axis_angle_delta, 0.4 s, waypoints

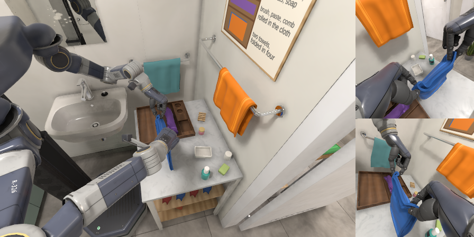R 460 -126 262, -1 36 -93, 68 69 26, 0, tips 16 37 125, 20 53 126, 7 45 63, -10 43 56, -22 42 50. L 462 26 261, -11 -32 -94, -94 34 0, 0, tips 13 -38 123, 17 -56 125, 7 -45 63, -10 -43 56, -22 -42 51. Base. Camera 429 -530 850, 15 66 -74, 97 -23 -1

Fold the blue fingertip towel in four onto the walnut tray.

right position: 0.0 0.0 0.0; rotation: -0.98 -0.10 0.15 0.1; thumb: 0.0 1.5 -0.5; index: 0.0 -1.5 -0.6; middle: 0.0 0.0 0.0; ring: 0.0 0.0 0.0; little: 0.0 0.0 0.0
left position: 0.0 0.0 0.0; thumb: 0.3 -0.9 -0.3; index: 0.1 1.1 -0.4; middle: 0.0 0.0 0.1; ring: 0.0 0.0 0.0; little: 0.0 0.0 0.0
base: 0.0 0.0 0.0
